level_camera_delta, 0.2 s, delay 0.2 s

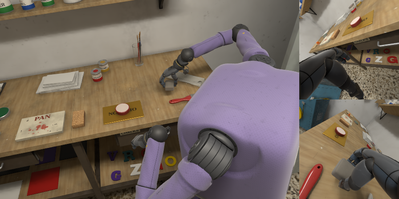R 40 801 1075, -1 100 0, -100 -1 10, 45, tips 17 8 106, 26 69 107, 7 69 107. L -100 857 669, 0 100 0, 83 0 -56, 83, tips 17 11 104, 26 -92 107, 7 -92 107. Camera 881, -6 64 76, 100 9 0

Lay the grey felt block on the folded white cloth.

R558500582500527500485t501513499i500490498m500494499 L500500500
